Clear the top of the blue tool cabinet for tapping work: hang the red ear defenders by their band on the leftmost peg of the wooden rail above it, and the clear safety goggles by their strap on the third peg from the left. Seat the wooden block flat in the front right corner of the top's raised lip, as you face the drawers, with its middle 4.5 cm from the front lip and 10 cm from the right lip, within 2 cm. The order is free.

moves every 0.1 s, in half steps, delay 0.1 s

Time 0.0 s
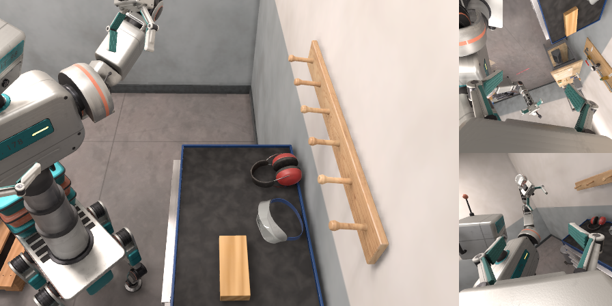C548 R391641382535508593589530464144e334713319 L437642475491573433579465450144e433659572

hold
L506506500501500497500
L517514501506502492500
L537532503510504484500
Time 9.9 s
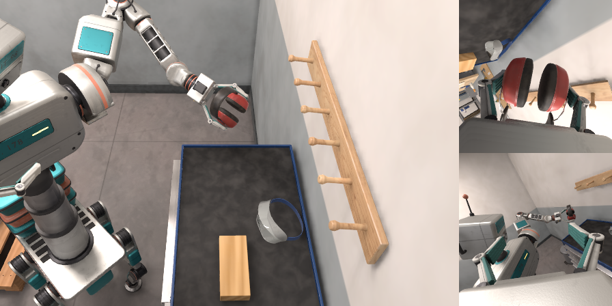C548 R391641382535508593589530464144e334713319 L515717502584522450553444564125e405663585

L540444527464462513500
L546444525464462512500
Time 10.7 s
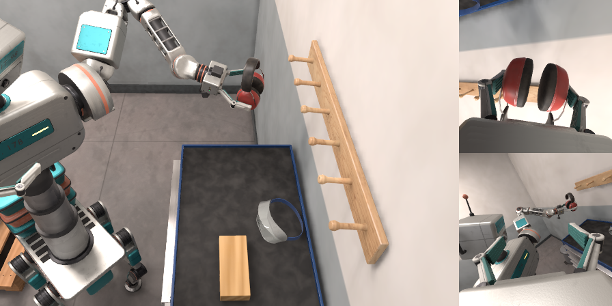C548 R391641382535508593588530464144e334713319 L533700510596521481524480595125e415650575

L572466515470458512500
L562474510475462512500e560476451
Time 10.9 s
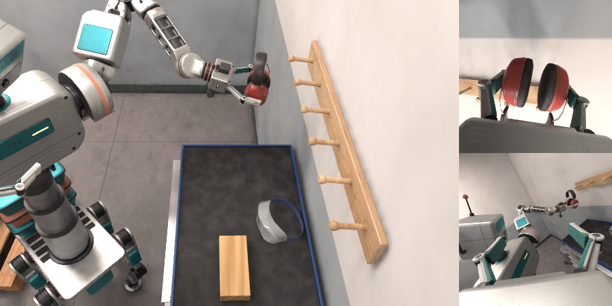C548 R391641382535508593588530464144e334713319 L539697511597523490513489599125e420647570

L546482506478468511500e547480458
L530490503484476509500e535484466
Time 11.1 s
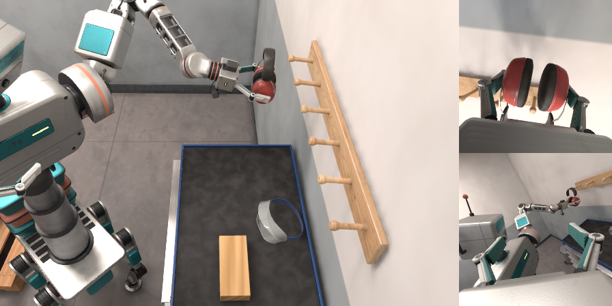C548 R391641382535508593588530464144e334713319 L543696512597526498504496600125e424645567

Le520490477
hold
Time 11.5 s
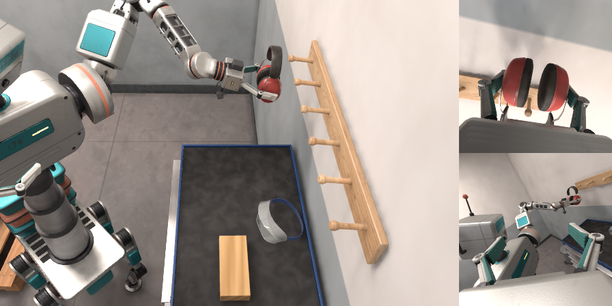C548 R391641382535508593588530464144e334713319 L545695512596528502497500600125e427644564

hold
hold
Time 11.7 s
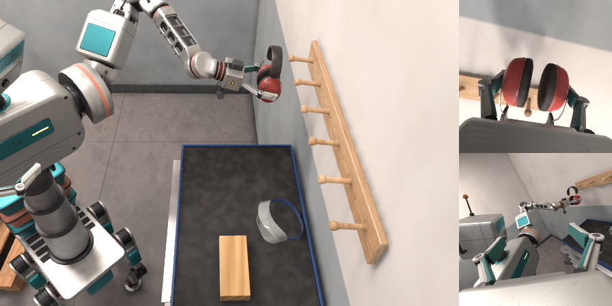C548 R391641382535508593588530464144e334713319 L545695512596528502498500600125e427644564

L513498500
L529498499
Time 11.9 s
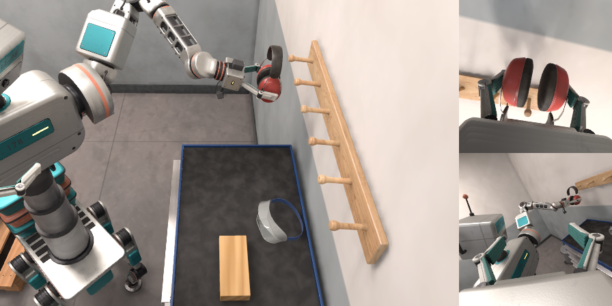C548 R391641382535508593589530464144e334713319 L546695512596528502498500600125e427644564

L552500500
L572500502
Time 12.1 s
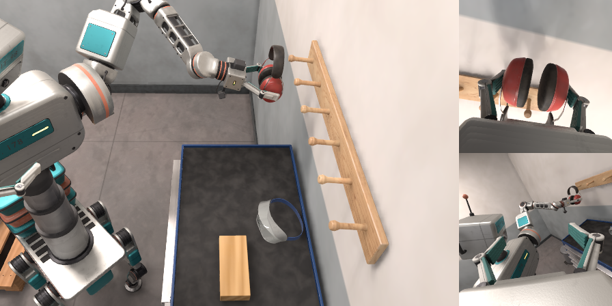C548 R391641382535508593589530464144e334713319 L549695512596528502497500600125e429645563

L589500503
L595502503
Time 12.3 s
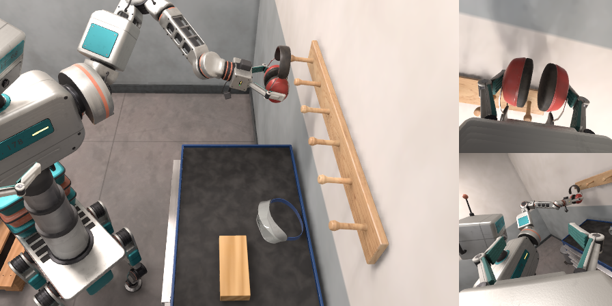C548 R391641382535508593588530464144e334713319 L555695512596528503497500600125e433646562

L585514502
L568528502499500498500
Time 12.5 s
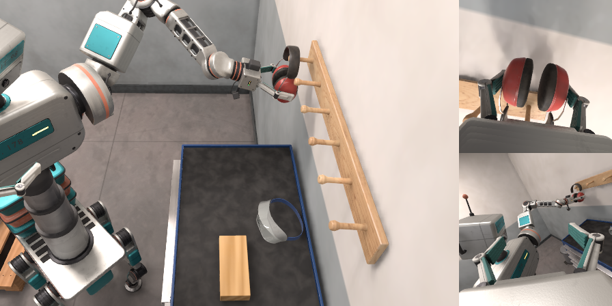C548 R391641382535508593588530464144e334713319 L563696513596528503497500600125e438648560

L543538503
L521538502
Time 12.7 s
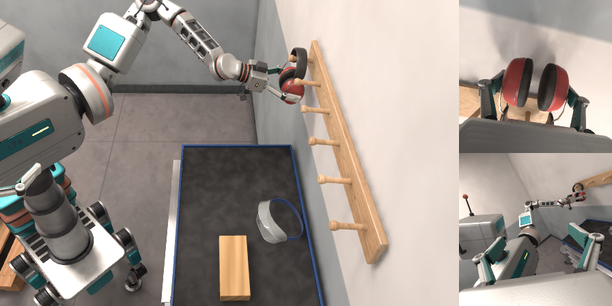C548 R391641382535508593588530464144e334713319 L567699513596528503497500600125e442651560

L506526500
L502514499
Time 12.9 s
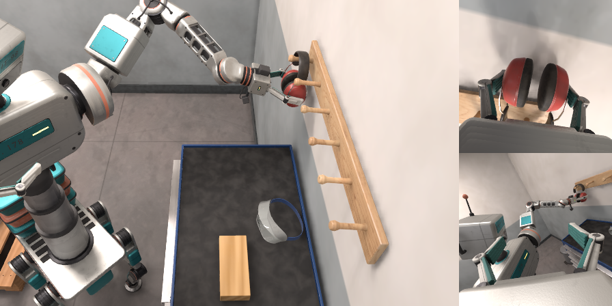C548 R391641382535508593588530464144e334713319 L568701513596527503497500600125e443654560

hold
L500502500
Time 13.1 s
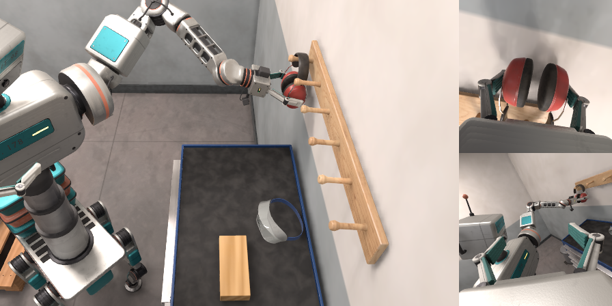C548 R391641382535508593588530464144e334713319 L568702513596527503497500600125e444654561

hold
hold
L500502500500500500519
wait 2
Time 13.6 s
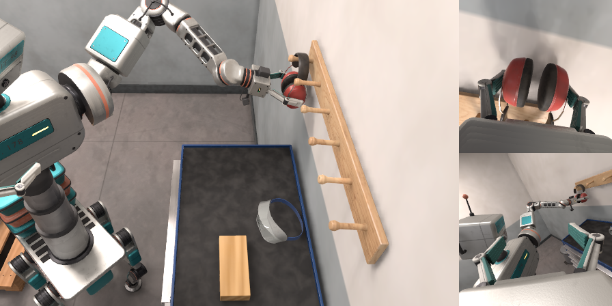C548 R391641382535508593589530464144e334713319 L568702513596527503497500600125e444654561

hold
hold
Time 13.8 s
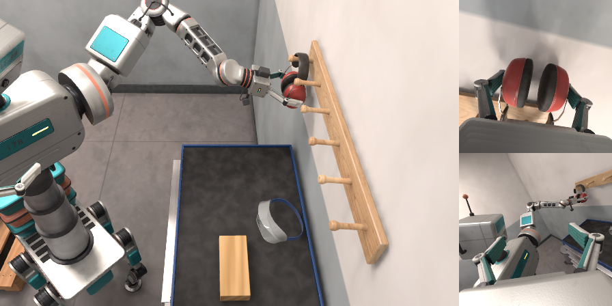C548 R391641382535508593589530464144e334713319 L568702513596527503497500600144e444655561

hold
hold
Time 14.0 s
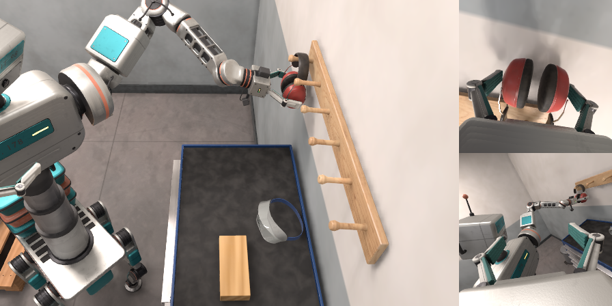C548 R391641382535508593589530464144e334713319 L568702513596527503497500600144e444655561

hold
L483496499
L462490499
L430480499
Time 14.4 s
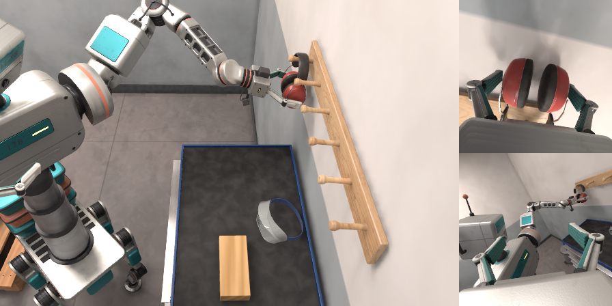C548 R391641382535508593589530464144e334713319 L567702513596527502497500600144e442654561

L407472498498500501500
L406474496489500499500
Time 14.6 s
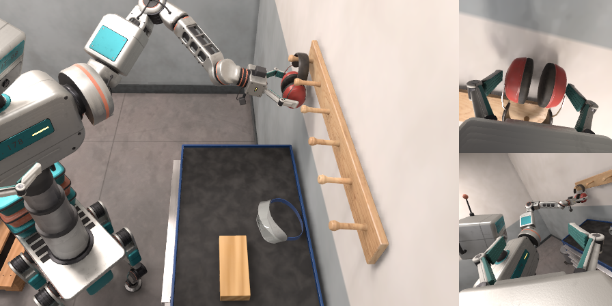C548 R391641382535508593589530464144e334713319 L562701513596527502498500600144e438651562

L418480493477502499500
L439494486464502499500
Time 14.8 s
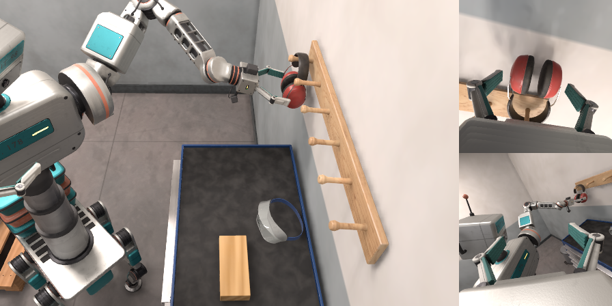C548 R391641382535508593589530464144e334713319 L554698512596527501498503600144e433649565

L453504479455504498500
L460516467450504501500
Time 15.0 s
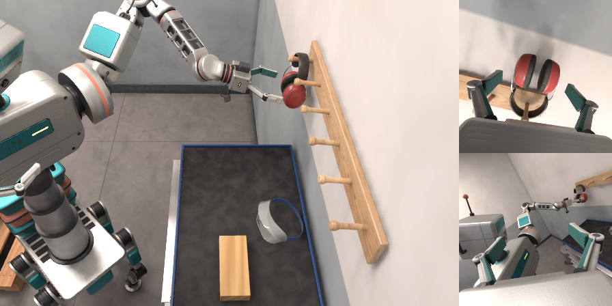C548 R391641382535508593589530464144e334713319 L549698511596526498498513599144e430652569

L462524453449506504500
L461534437447506506500
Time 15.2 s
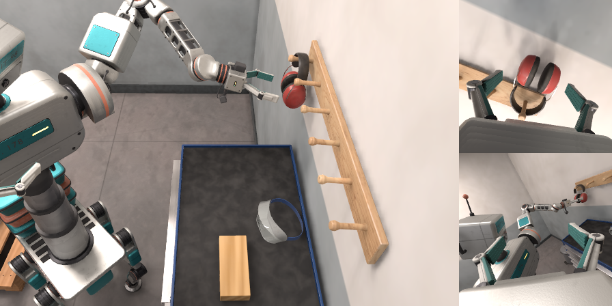C548 R391641382535508593589530464144e334713319 L546699509596526493500526597144e429656572

L459544425449504510500
L459552412450504514500
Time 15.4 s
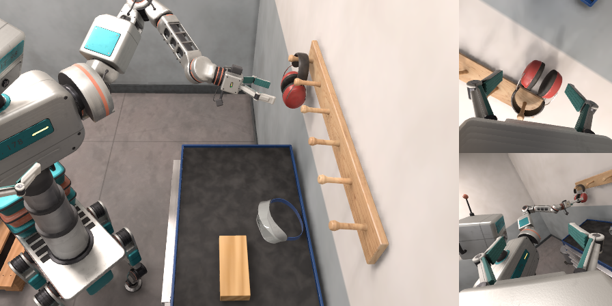C548 R391641382535508593589530464144e334713319 L543701504596526488501539592144e431661575

L458558402451502518496
L457562392453502523500
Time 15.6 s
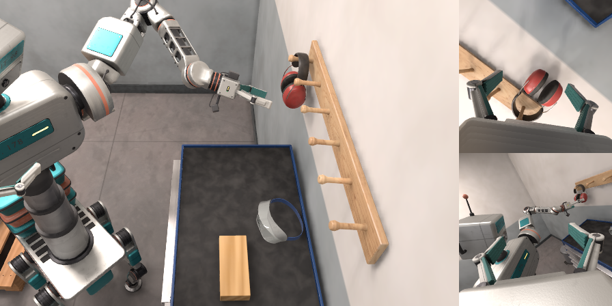C548 R391641382535508593589530464144e334713319 L540706497595527484500551586144e434666575

L459566383456500527493
L458570375457500530500e592614473
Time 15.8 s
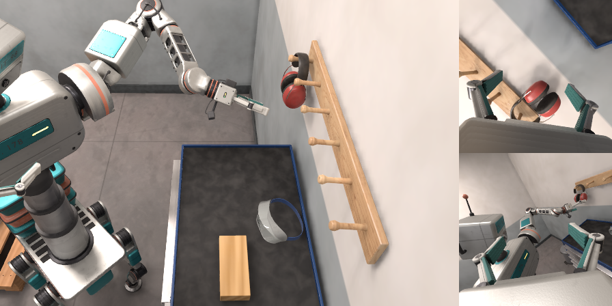C548 R391641382535508593589530464144e334713319 L537710489593531480497562579144e440672574

L459572370460500532490
L461570370462498533500
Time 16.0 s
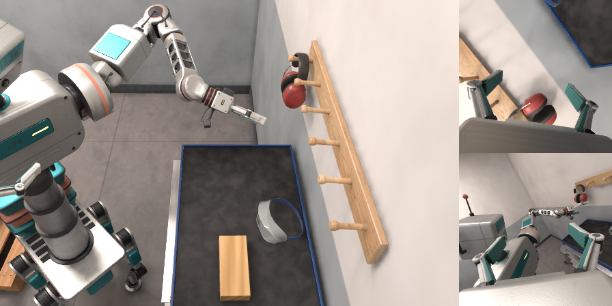C548 R391641382535508593588530464144e334713319 L534716479590536476491570571144e448682572

L463568371465496534500
L465566371465494536495
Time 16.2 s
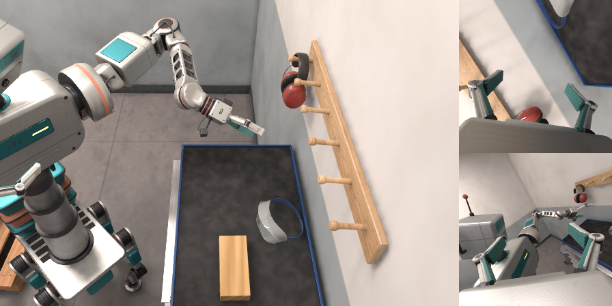C548 R391641382535508593588530464144e334713319 L531721469587541473484576564134e456696567

L466566368468492539494e580704370
L465564364469492541500e566672353
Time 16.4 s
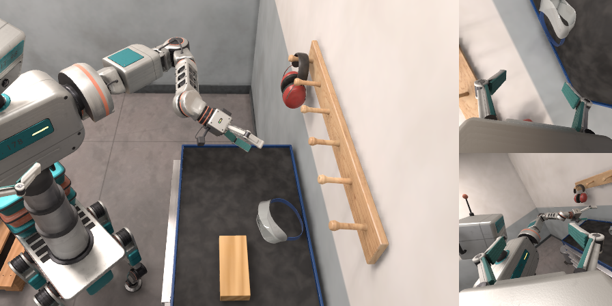C548 R391641382535508593588530464144e334713319 L529726459583547470476579556129e463714558

L464562360472492543500
L465558362474490542500
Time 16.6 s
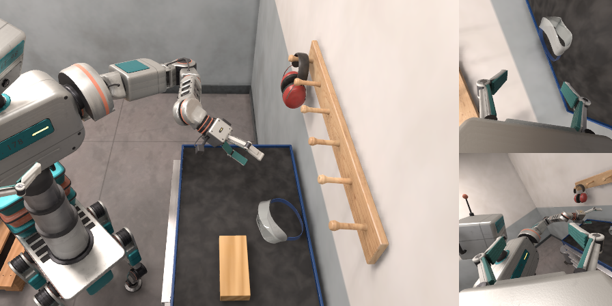C548 R391641382535508593588530464144e334713319 L527731449578553468465580548128e468725547

L468556365476490543500
L470552373479488545500
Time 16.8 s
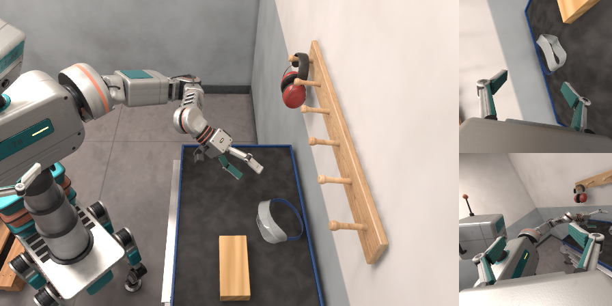C548 R391641382535508593588530464144e334713319 L524736439573560466455579542128e471732535

L471550377479488547500
L472546385481486546500
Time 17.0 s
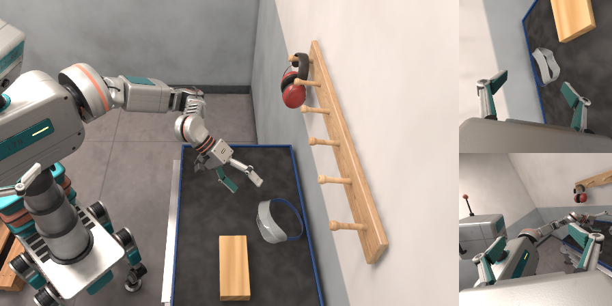C548 R391641382535508593588530464144e334713319 L522740429566566465444575535128e473736524

L473544389484486547500
L475540397484486547500
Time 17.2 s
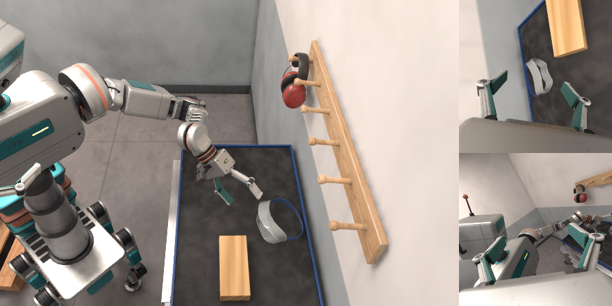C548 R391641382535508593588530464144e334713319 L520744420559572463434569529128e474738515

L477538402485484547500
L480534410486484549500
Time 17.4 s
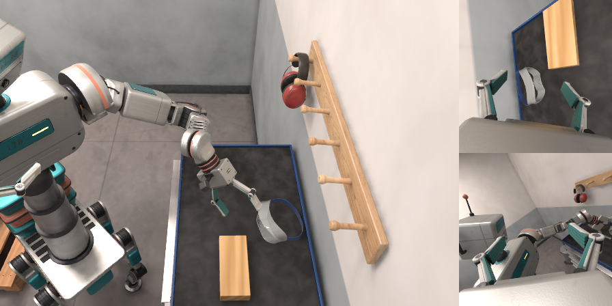C548 R391641382535508593588530464144e334713319 L518747412551577462424561524128e474738507

L482534416488482548500
L484530423490482549500
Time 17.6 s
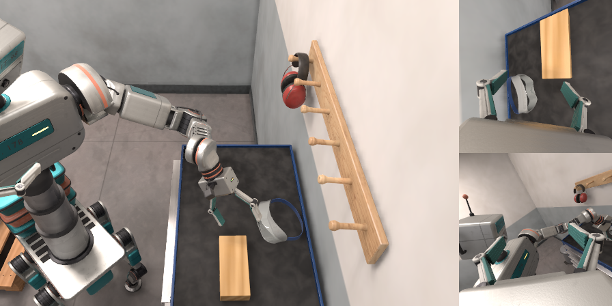C548 R391641382535508593588530464144e334713319 L517750405542582462416551518128e474738500

L484528431492482549500
L485526440494482548500e493488425
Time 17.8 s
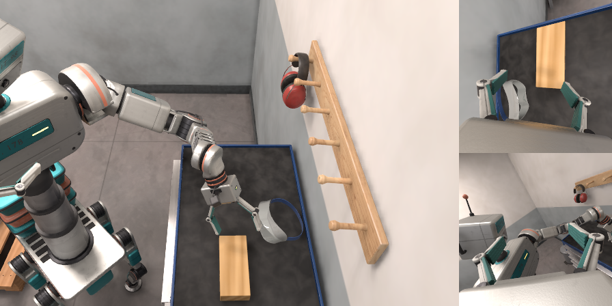C548 R391641382535508593588530464144e334713319 L516752399533586461409540512128e474737493

L486524448494482548500
L489522457496484547500
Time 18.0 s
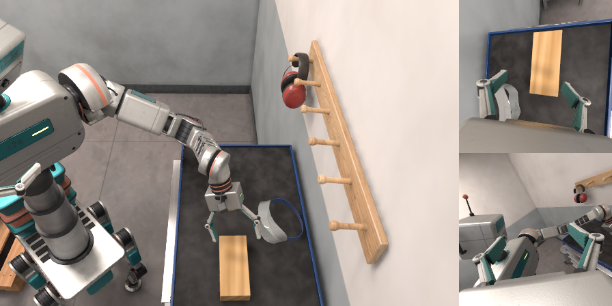C548 R391641382535508593588530464144e334713319 L515754394523589462404528507128e473736487

L492520469499484542500
L495516478501486535500
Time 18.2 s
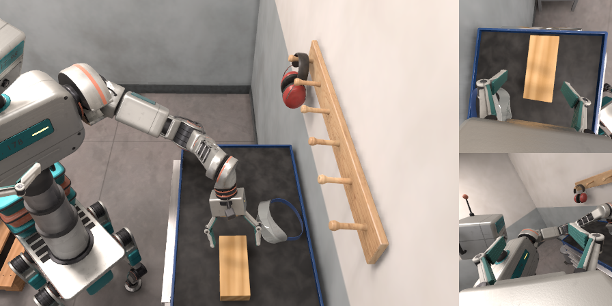C548 R391641382535508593588530464144e334713319 L514756391513591461401515503128e473734483

L496512487500490527500
L498506492499494517500
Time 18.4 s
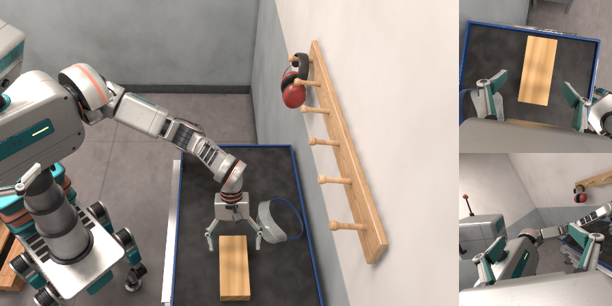C548 R391641382535508593588530464144e334713319 L514757389506592462400506499128e473733480

hold
L500500500
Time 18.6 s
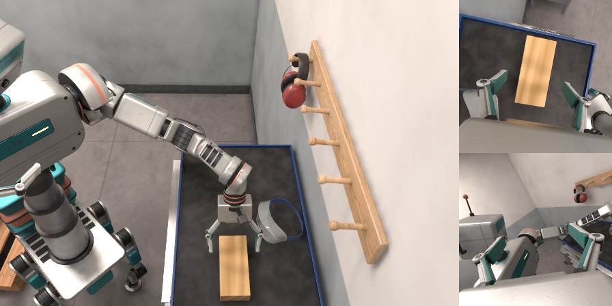C548 R391641382535508593588530464144e334713319 L513758388502592462400501498128e473732480

hold
hold
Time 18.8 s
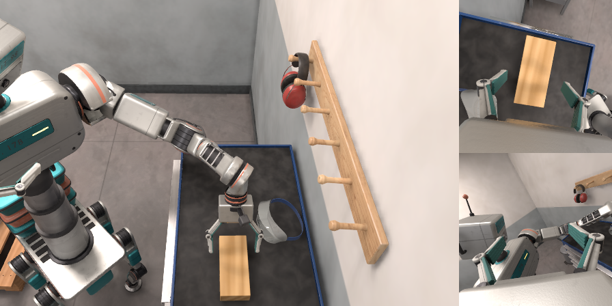C548 R391641382535508593589530464144e334713319 L513758388501592462400500497128e473732480

hold
L502516493
L501534485
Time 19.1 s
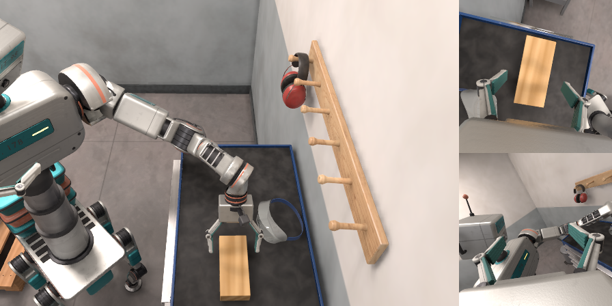C548 R391641382535508593589530464144e334713319 L513758388501592462400500497128e473732480

L502558474
L502572468
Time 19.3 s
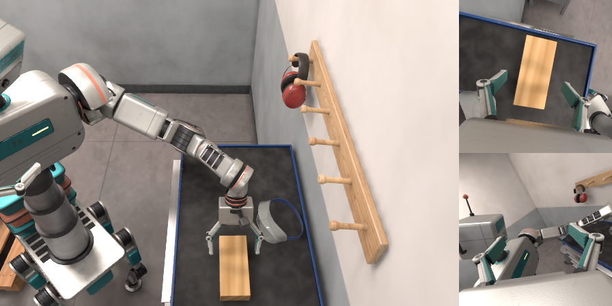C548 R391641382535508593589530464144e334713319 L514762387501592462400500497128e472734478

L500572468
L500564475
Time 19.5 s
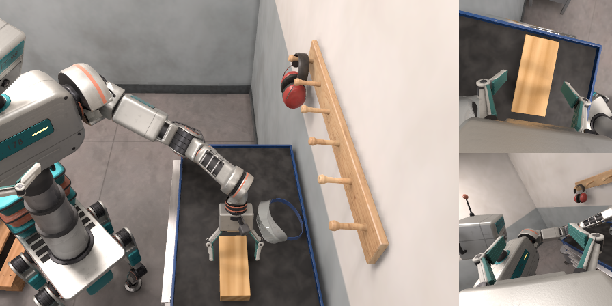C548 R391641382535508593589530464144e334713319 L514768384501592462400500497128e471736476

L499542484500500500500
hold
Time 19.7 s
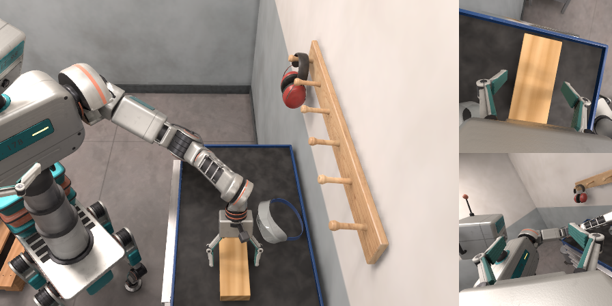C548 R391641382535508593589530464144e334713319 L514772382501592462400500498128e470737475

hold
L500504500500500500460
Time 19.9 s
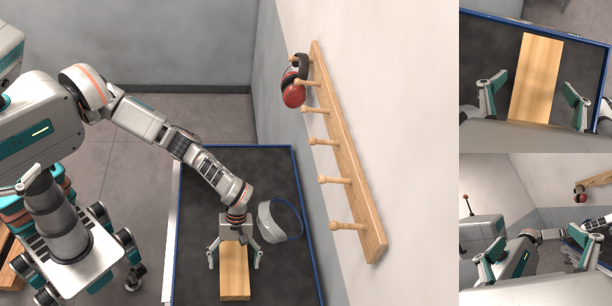C548 R391641382535508593589530464144e334713319 L514773382501592462400500497128e469737475

L500502500500500500460
L500500500500500500460
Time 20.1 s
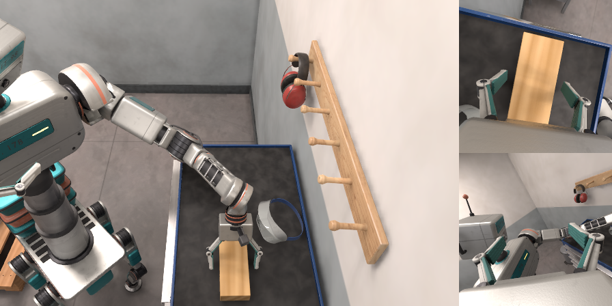C548 R391641382535508593589530464144e334713319 L514773382501592462400500498121e469737475

L500500500500500500460
L500500500500500500460
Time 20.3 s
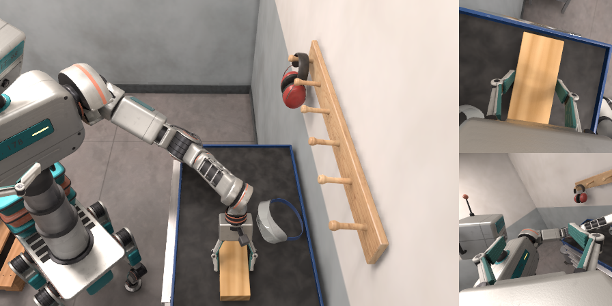C548 R391641382535508593589530464144e334713319 L514773382501592462400500497090e469737475

L500500500500500500490
L500500500500500500490
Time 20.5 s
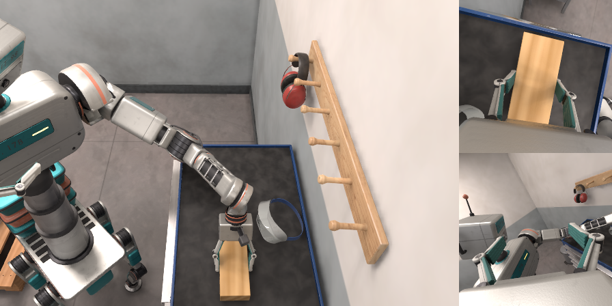C548 R391641382535508593589530464144e334713319 L514773382501592462400500497089e469737475

L500500500500500500490
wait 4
L500482500
L497460499
L480432498
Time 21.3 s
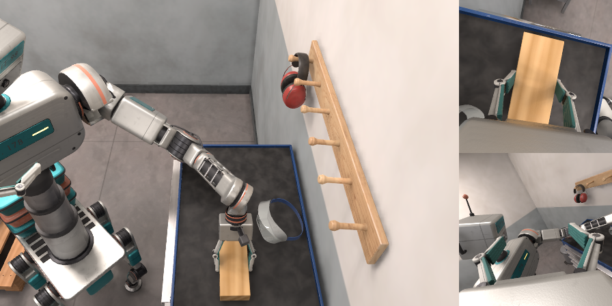C548 R391641382535508593588530464144e334713319 L514772382501593462400500497089e470737475

L456414495
L418422493498500501500
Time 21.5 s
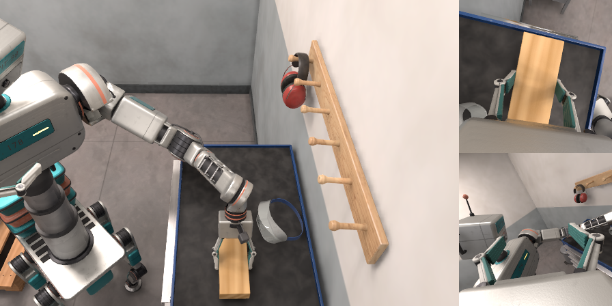C548 R391641382535508593589530464144e334713319 L511766382501592462400500497089e470735475

L386444490
L365474486
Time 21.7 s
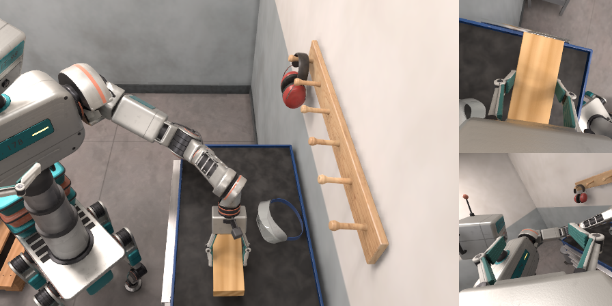C548 R391641382535508593589530464144e334713319 L504760381501592461400500497089e471735476

L363496485e490530507
L386512484503500501500
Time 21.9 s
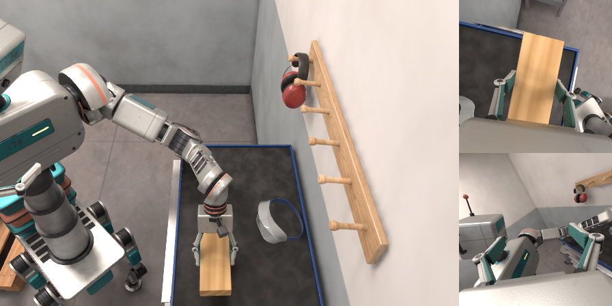C548 R391641382535508593589530464144e334713319 L494759380502592461400500497089e470737477

L416520487
L451518490
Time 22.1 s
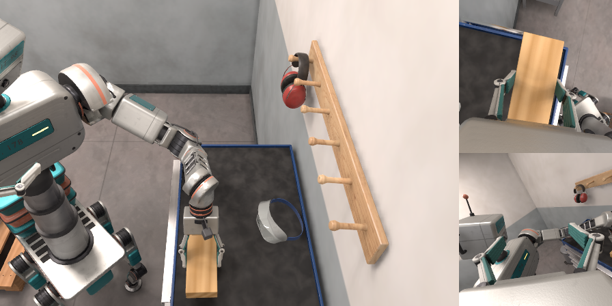C548 R391641382535508593589530464144e334713319 L486761378502592462400500497089e469739477

hold
L489504499
